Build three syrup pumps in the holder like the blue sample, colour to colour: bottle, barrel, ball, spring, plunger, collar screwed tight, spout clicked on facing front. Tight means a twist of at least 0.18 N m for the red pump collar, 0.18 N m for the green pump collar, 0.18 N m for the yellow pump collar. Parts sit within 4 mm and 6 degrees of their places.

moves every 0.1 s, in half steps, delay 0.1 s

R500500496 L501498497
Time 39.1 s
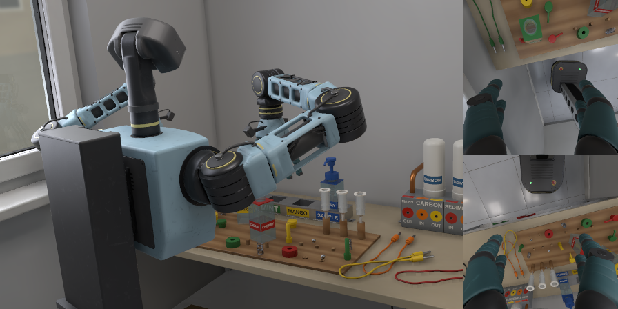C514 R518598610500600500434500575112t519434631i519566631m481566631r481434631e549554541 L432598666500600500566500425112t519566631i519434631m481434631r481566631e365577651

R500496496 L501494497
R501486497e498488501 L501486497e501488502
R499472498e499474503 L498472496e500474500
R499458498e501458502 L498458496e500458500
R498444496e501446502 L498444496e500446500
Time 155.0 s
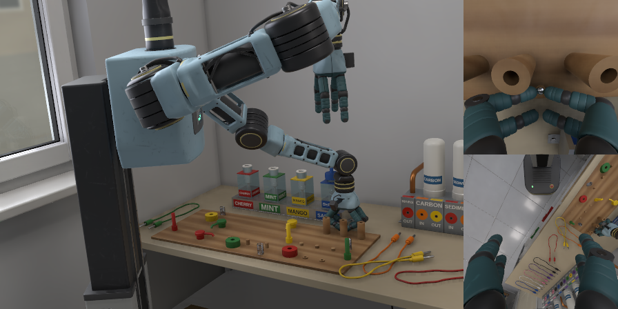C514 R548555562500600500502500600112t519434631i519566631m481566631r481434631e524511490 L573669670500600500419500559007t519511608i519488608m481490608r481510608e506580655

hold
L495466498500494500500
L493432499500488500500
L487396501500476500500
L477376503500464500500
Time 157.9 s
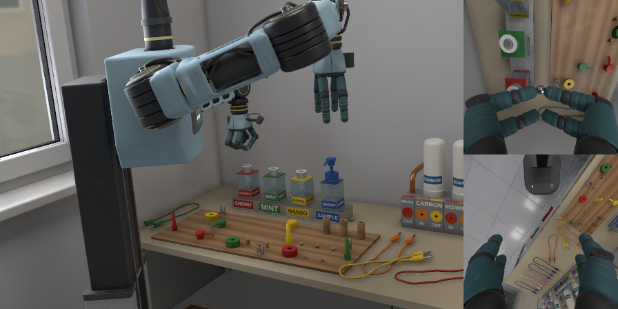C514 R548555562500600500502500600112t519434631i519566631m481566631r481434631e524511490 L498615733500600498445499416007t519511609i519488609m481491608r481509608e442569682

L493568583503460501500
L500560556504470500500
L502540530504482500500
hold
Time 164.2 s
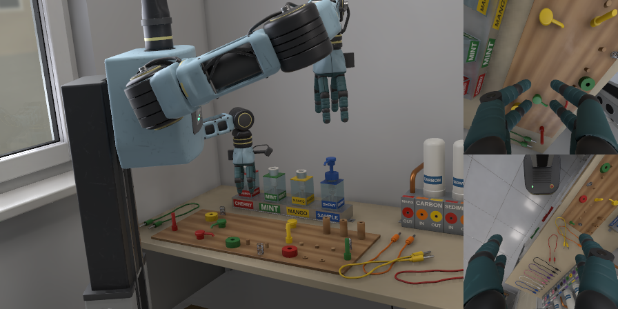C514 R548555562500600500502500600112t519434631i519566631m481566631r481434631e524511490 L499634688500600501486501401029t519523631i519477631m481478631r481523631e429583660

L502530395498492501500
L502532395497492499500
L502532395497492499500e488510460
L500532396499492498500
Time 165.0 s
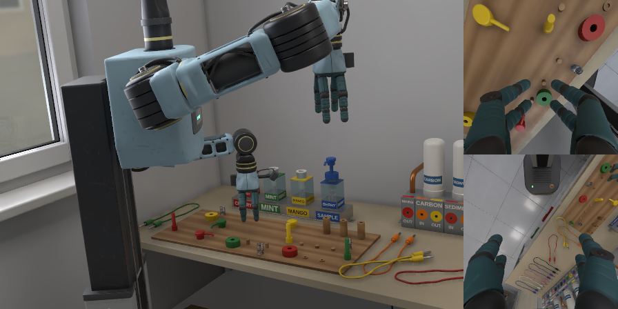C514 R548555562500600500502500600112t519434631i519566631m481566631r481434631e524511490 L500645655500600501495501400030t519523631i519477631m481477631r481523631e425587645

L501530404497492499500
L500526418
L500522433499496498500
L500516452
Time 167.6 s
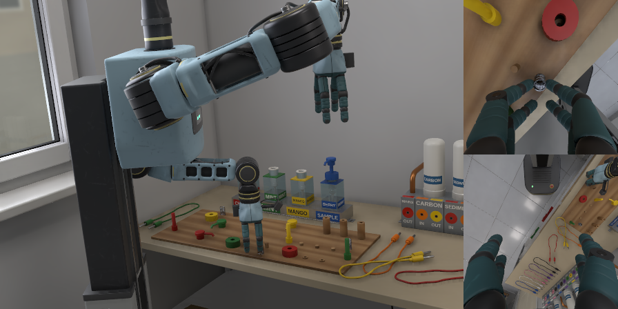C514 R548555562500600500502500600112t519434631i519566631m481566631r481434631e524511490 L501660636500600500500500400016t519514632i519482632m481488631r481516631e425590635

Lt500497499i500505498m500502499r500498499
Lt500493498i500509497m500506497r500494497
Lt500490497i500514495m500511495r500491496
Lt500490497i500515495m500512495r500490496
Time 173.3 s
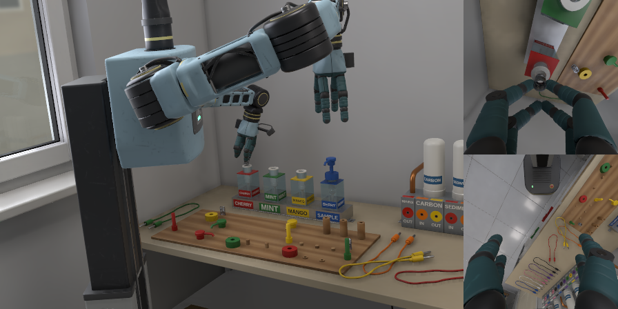C514 R548555562500600500502500600112t519434631i519566631m481566631r481434631e523511490 L499622750471595510470500405013t519513631i519484631m481496628r481508629e460557692

L500506496
L503504497499500498500
L500502496496500491500
L497504497494500481500
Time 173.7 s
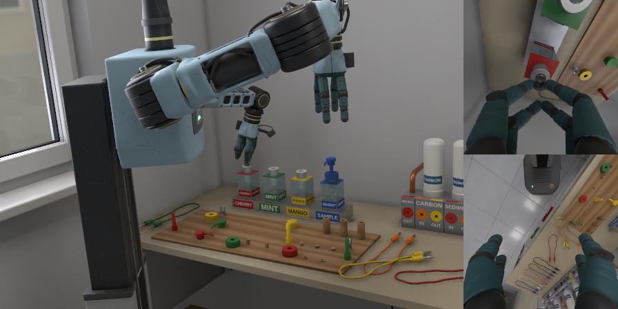C514 R548555562500600500502500600112t519434631i519566631m481566631r481434631e523511490 L499623750471595509469500405013t519513631i519484631m481496628r481508629e461557692

L488508498490500472500
L483512501490500465500
L480516504488500462500
L482516503489500463500
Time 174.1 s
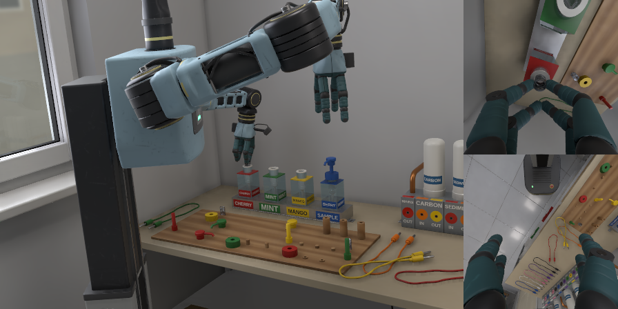C514 R548555562500600500502500600112t519434631i519566631m481566631r481434631e523511490 L498625750486599504469500405013t519513631i519484631m481496628r481508629e456560690

L486512502494498474500
hold
L496502500
hold
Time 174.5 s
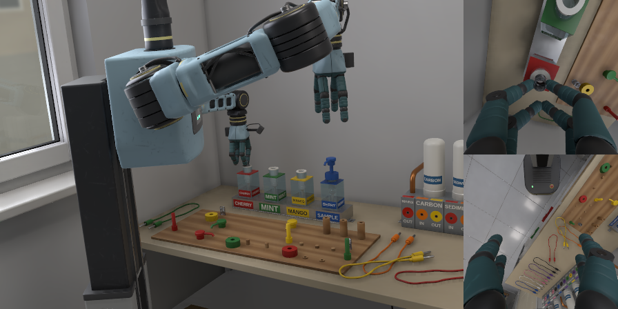C514 R548555562500600500502500600112t519434631i519566631m481566631r481434631e523511490 L497627750500600500470500405013t519513631i519484631m481496628r481508629e452563688

hold
hold
Lt500495498i500507498m500503499r500497499
Lt500499500i500499500m500499500r500499500
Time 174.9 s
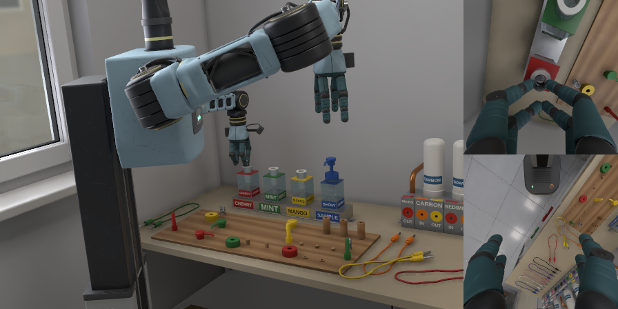C514 R548555562500600500502500600112t519434631i519566631m481566631r481434631e523511490 L497627750500600500470500405013t519514631i519484631m481496628r481508629e452563688

Lt500502500i500498500m500498500r500502500
Lt500505500i500496500m500496500r500504500
Lt500506500i500496500m500491501r500507501
Lm500489502r500508502
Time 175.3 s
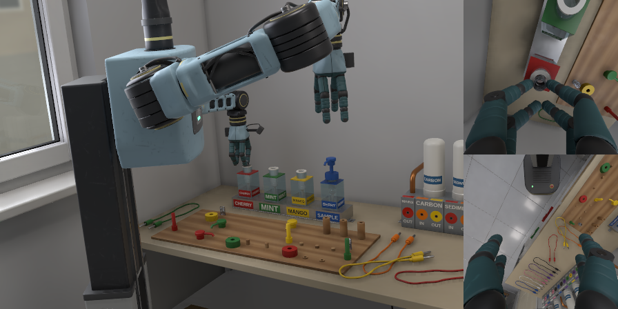C514 R548555562500600500502500600112t519434631i519566631m481566631r481434631e523511490 L497627750500600500470500405020t519517631i519481632m481493629r481510629e452563688

Lt500502500i500500499m500490502r500507502
Lm500493501r500505501
L498494496
L498490496i500501500r500502500
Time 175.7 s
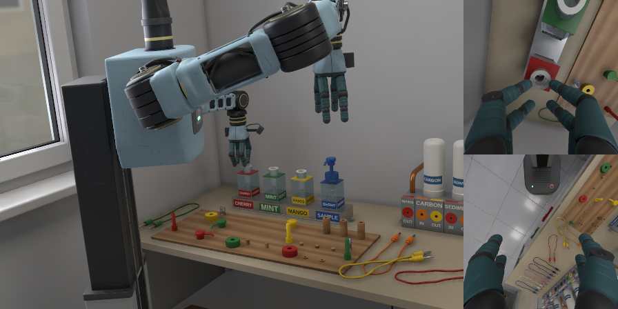C514 R548555562500600500502500600112t519434631i519566631m481566631r481434631e523511490 L497627750500600500470500405024t519520631i519480631m481482631r481518631e452563688

L498488496
hold
hold
hold
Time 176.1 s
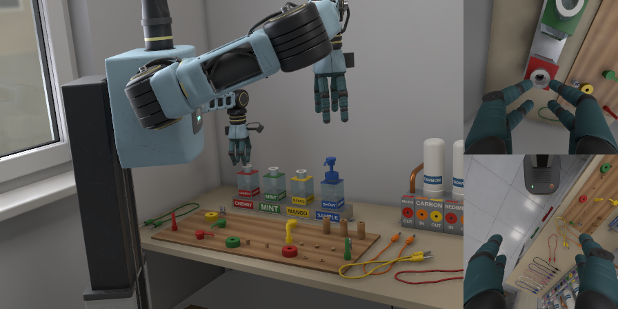C514 R548555562500600500502500600112t519434631i519566631m481566631r481434631e523511490 L497626750500600500470500405023t519520631i519480631m481481631r481519631e452563688

hold
B500500505
B499500518
B499501532
L496498500 B499501537
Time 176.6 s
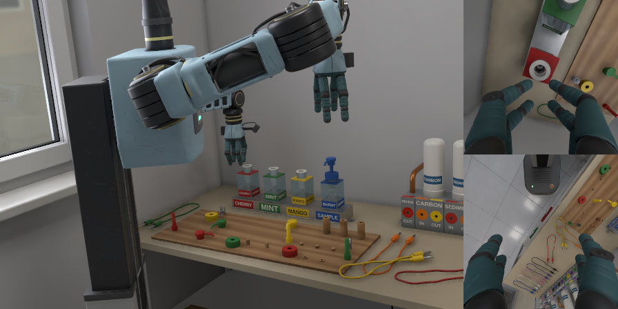C514 R548556565500600500499500600112t519434631i519566631m481566631r481434631e525511491 L491626752499600501473500404023t519520631i519480631m481481631r481519631e449563688

B499500528
hold
L500494494500502500500
hold
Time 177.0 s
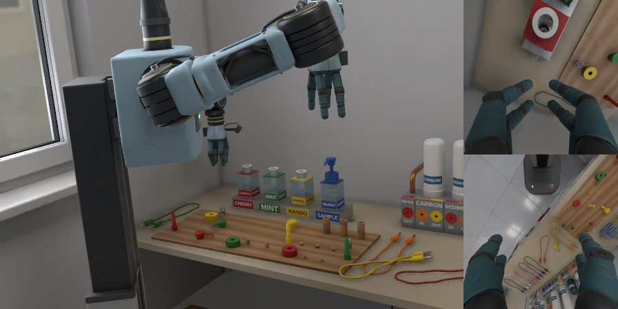C514 R547555573500600499492501600112t519434631i519566631m481566631r481434631e530511498 L478626755500600500480500402023t519520631i519480631m481481631r481519631e439563688

hold
hold
hold
hold
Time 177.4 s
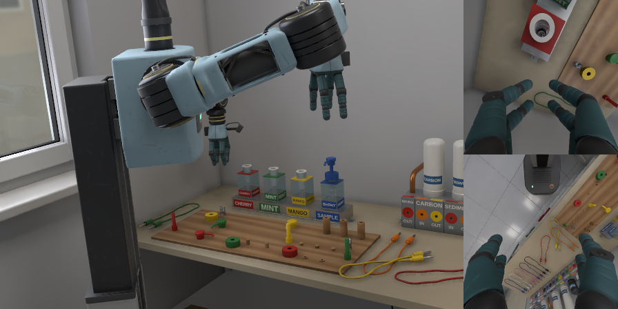C514 R547555572500600500493500600112t519434631i519566631m481566631r481434631e530511498 L479626754500600500479500402023t519520631i519480631m481481631r481519631e440563688

hold
hold
hold
hold
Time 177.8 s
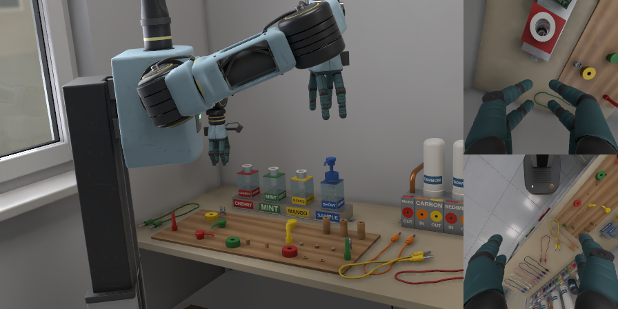C514 R547555572500600500493500600112t519434631i519566631m481566631r481434631e530511498 L479626754500600500479500402023t519520631i519480631m481481631r481519631e440563688

hold
L515490474500510500500t500503500i500497500m500496500r500504500
L536482447500522500500
L558482417500534500500t500503500
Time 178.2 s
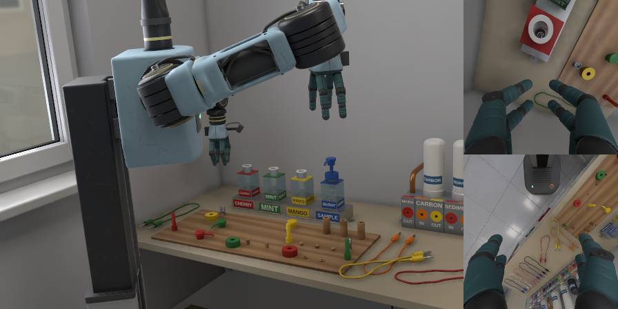C514 R547555572500600500493500600112t519434631i519566631m481566631r481434631e530511498 L480625753500600500476500403025t519521631i519479631m481480631r481521631e439563688

L572490399500542500500
L580502386499546498500
L583510383498546499500
L585514382498548499500e503510495
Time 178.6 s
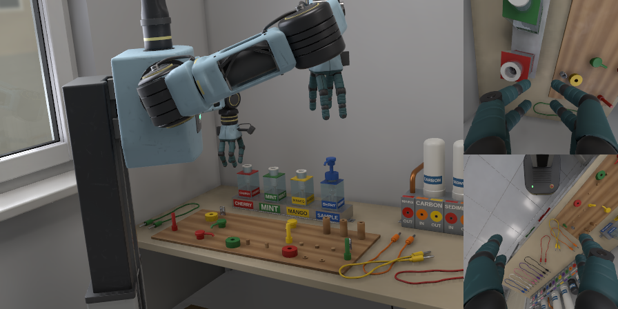C514 R547555572500600500493500600112t519434631i519566631m481566631r481434631e530511498 L491624738499600501456501410029t519523631i519477631m481477631r481523631e435566685

L585516382498548499500e511504501
L585518380498548499500
L585520380498548499500
L585522380498548499500
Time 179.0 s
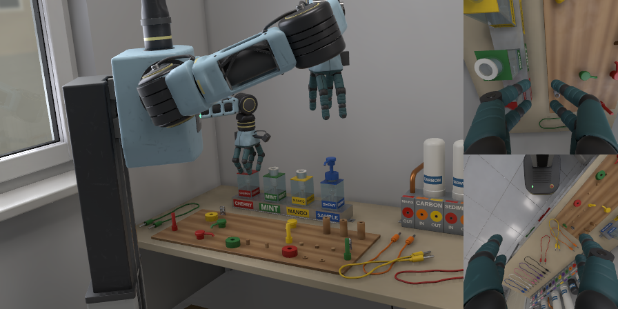C514 R547555572500600500493500600112t519434631i519566631m481566631r481434631e530511498 L505627719499600501434500425030t519523631i519477631m481477631r481523631e436567685

L585522382498548499500
L585524382498548499500
L584524384498548499500
L584524384498548499500
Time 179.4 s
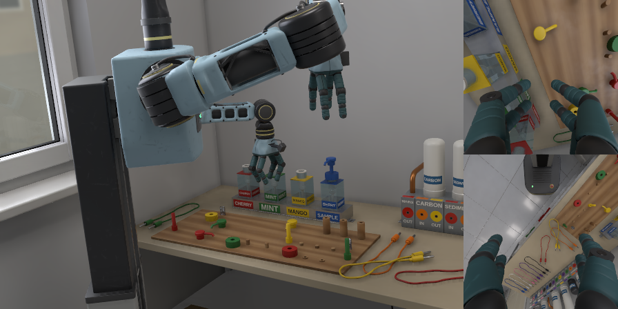C514 R547555572500600500493500600112t519434631i519566631m481566631r481434631e530511498 L519631701499600501417500445030t519523631i519477631m481477631r481523631e443568686

L584524384499546498500
L585526382499548498500
L585526382499548498500
L586528384498548499500
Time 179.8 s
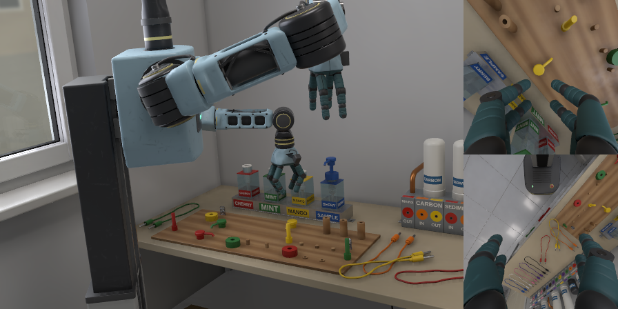C514 R547555572500600500493500600112t519434631i519566631m481566631r481434631e530511498 L533636683499600501405499468030t519523631i519477631m481477631r481523631e455572686

L586528384498548499500
L586528384499548498500
L586528384499548498500
L584530384499548496500
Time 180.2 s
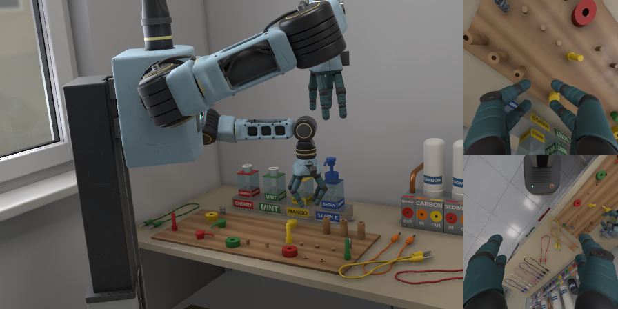C514 R547555572500600500493500600112t519434631i519566631m481566631r481434631e530511498 L547641665499600500400499494030t519523631i519477631m481477631r481523631e470579678

L584530384499548496500
L581532388499546498500
L578534393499544498500
L564532409501538498500
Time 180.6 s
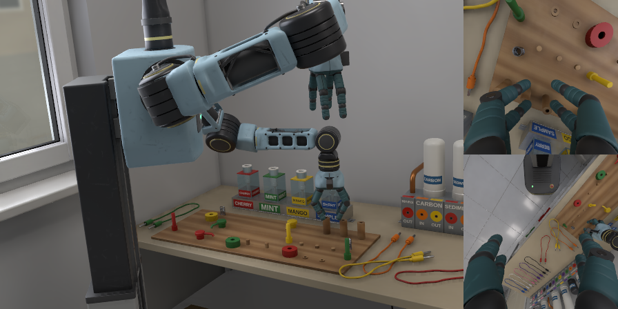C514 R547555572500600500493500600112t519434631i519566631m481566631r481434631e530511498 L560647647499600500402499520030t519523631i519477631m481477631r481523631e485584667

L549528429501530498500
L528518456499520498500
L512510478
hold
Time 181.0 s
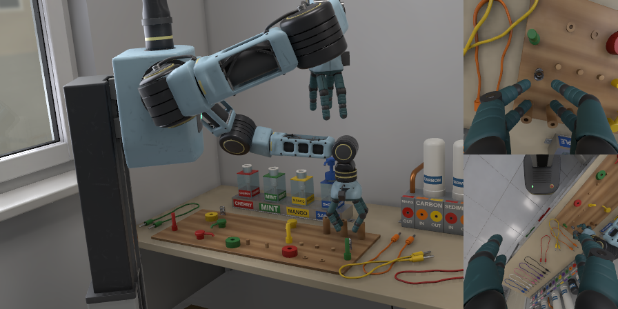C514 R547555572500600500493500600112t519434631i519566631m481566631r481434631e530511498 L568651636500600500406500535030t519523631i519477631m481477631r481523631e495584656

L499500498
hold
hold
hold
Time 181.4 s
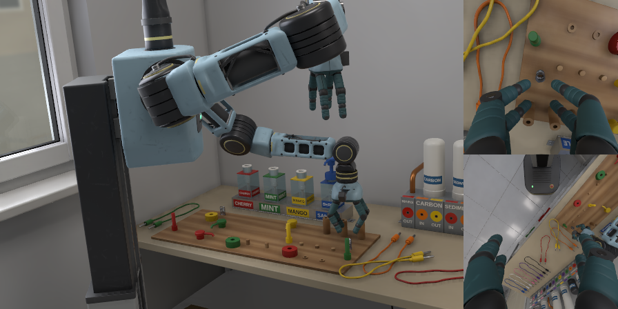C514 R547555572500600500493500600112t519434631i519566631m481566631r481434631e530511498 L569651635500600500407500536030t519523631i519477631m481477631r481523631e496584655

hold
hold
L498498501
hold
L498500501
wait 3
